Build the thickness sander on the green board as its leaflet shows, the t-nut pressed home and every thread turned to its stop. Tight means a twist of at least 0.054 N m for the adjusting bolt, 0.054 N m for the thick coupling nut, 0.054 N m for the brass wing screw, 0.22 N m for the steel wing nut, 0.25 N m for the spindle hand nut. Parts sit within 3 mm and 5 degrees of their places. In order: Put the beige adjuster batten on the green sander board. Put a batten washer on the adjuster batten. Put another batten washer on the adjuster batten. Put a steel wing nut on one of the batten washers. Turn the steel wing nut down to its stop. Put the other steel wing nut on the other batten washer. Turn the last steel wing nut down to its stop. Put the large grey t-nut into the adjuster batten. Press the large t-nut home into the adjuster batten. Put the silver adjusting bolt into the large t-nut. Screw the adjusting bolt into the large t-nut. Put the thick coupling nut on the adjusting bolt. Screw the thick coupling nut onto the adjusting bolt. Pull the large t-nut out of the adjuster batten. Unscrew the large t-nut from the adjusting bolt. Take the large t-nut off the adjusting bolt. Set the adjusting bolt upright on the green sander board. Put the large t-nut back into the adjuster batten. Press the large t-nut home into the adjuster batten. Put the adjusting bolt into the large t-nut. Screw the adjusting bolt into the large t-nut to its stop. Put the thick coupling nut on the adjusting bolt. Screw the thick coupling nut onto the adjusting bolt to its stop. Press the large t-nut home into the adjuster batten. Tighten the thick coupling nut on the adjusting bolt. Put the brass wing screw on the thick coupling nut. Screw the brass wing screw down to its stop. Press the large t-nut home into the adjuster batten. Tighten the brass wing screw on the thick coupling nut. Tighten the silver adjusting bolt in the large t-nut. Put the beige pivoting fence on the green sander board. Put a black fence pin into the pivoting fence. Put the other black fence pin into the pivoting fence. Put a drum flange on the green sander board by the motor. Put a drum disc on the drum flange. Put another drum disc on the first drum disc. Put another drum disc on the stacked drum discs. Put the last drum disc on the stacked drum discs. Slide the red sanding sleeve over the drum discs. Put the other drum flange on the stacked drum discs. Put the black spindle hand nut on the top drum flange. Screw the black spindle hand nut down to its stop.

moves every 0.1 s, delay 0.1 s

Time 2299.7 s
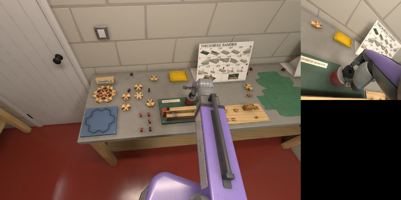C552 R563674395499600499534501594013t515522621i517568623m507532571r492528565l483531557e555622343

R499499499500561498500
R498499500500560499500
R498498500500560499500
R498499500500561499500
R498499501499559499500
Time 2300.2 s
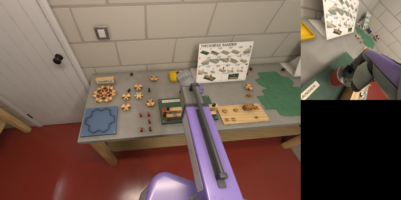C552 R563674394499600501598501520013t516522621i517568623m507533570r492529564l483531556e538622360

R499498502499551500500
R499498502499540500500
R499498502500522500500
hold
hold
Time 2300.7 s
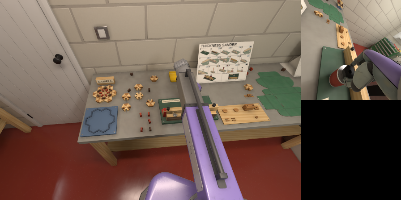C552 R563674394501600500584500446013t515522621i517568623m507533570r492529564l483531556e538623380

Rt508525492
hold
R500498502500500500500
hold
hold
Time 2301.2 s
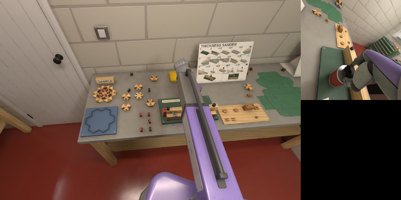C552 R563674394500600500584500446013t516522621i517568623m507533570r492529564l483531556e538623381

Rt504513497i501484497r500500499
Rt500501500i501500500r500500499
Rt500499500i500501500r499500500
R499499502500497500500r499500500
R499499501500479500500t501499500i500499500r500500499
R499499501500458501500i500499500r500500499
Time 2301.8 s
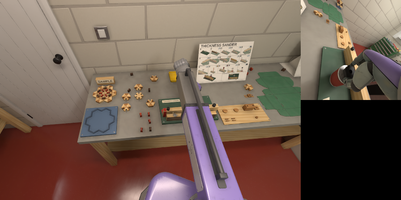C552 R563674395500600500586499449016t515521622i516572623m507533570r492529564l483531557e538623381

R499498500500446500500t500495500i500503500m500500501r500500501l500500501
R500498499501443500500t500494500i500507499m500502505r500500505l500500502
R500499499501443500500t500496500i500506499m500502508r500501510l500500509
R501499498501442500500t499500500i499504499m499502512l500501510
R500499499501443500500i499500500m499502511r499502507l500501507
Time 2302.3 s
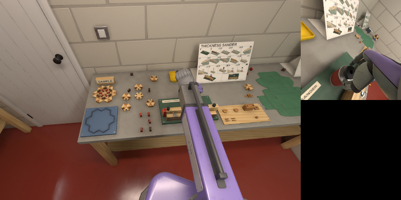C552 R563674395500600499593500537026t515516622i516579623m507534576r492529572l482531562e538622359

R501498498501443501500m500502508r500501503
R501498499501444501500t500501500m500501503r500501503l500501502
R501498498501443501500m500501502r500501502l500501502
R501499499501443501500i500499500l500501504
R502498499502443501500l500500503
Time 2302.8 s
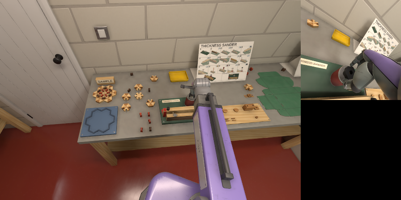C552 R562674395501600498521502598025t515517622i515578623m506536586r492531578l482532568e554622343

R502498500501443501500m500500501
R501498500501444502500
R500499500500443502500
R501499499500443502500
R501498499500443502500
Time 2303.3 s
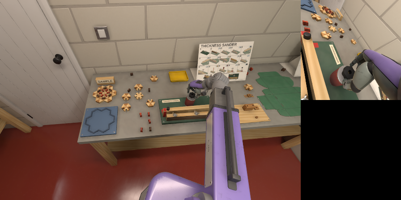C552 R562674395502600500430501572025t515517622i515578623m506536587r491532578l482532570e575622352

R501498499499445501500
R500498500499449501500
R500499500499458501500
R501499499499474501500
hold
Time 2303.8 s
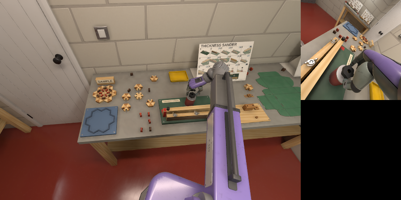C552 R562674395500600501400501496025t515517622i515578623m506536587r491532578l482532570e583622374

hold
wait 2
Rt500502500i500496500
R500499499t500506500i500492500
Rt500509500i500490500
Ri500491500
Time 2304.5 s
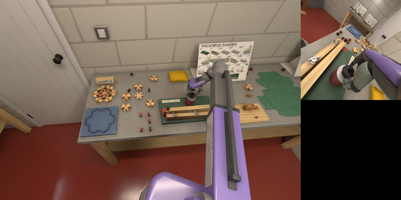C552 R562674395500600500400500492021t515519622i515574623m506536587r491532578l482532570e583622377

Rt500506499i500496500m500500499r500500499
Rt501516495i502485497m500498496r500499496l501499497
Rt503526491i504476493
R500499499500504500500i504476493m500498496r500499496l502499496
R500499499500522500500t503529490i504473492m500498496r500499496l502500496
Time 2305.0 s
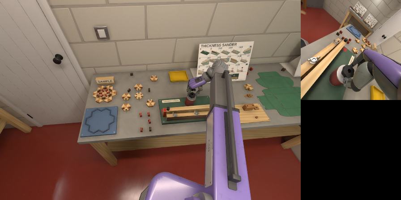C552 R562674395500600500400500493016t515521622i515570623m506535584r492531576l482531568e583622377

R500499498500541500500m500498496r500499496l502500496
R500499498501553500500m500499496r500499496l501499496
R500499499501556500500t506529490m500499496r500499496l500499496
R500499499501557500500m500499496r500499496l500499496
R500499499501557500500t509529490i502475493m500499496r500499496
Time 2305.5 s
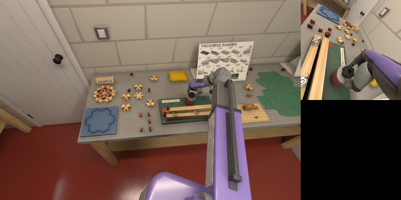C552 R562674395500600499417501555014t511522622i517568623m506533578r492529571l484530561e580622359

R499499499502557499500m501499496r500499496l501501498
R499499499502557499500t510530490m500500496r500500496
R498499499502556499500
R498499500501557499500
R498499500501556499500m500501498r500500497l500500499
